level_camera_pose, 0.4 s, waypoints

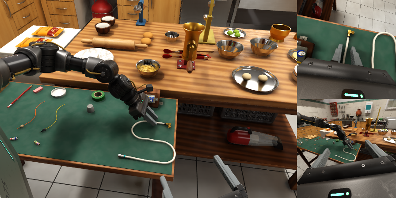R 97 403 238, -28 7 96, 94 -20 29, 110. L 38 663 637, 66 74 -12, -18 0 -98, 26. Camera 683, 1 65 76, 100 -2 0
R524601309472507596594480529110 L509666409566574488482500402026

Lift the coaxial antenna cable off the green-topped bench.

L510667409566574488482500402026
